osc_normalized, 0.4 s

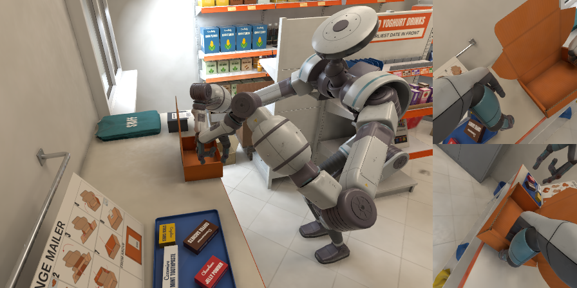R 771 -118 837, 22 -20 -96, 12 98 -17, 0, tips 22 43 153, 25 67 152, 9 57 77. L 764 204 955, 0 -2 -100, -98 19 0, 34, tips 22 -20 153, 21 -95 155, 9 -54 93. Base. Camera 915 1000 1509, -18 -84 -52, -97 23 -3

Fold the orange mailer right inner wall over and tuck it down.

[0.226, -0.009, -0.008, -0.046, 0.002, 0.002, 1.00, 0.000, 0.000, 0.000, 0.000, 0.000, 0.000, 0.000, 0.000, 0.000, 0.001, 0.228, 0.053, 0.008, 0.000, 0.251, 0.43, 0.000, 0.000, 0.000, 0.000, 0.000, 0.000, 0.000, 0.000, 0.000, 0.000, 0.000, 0.000]
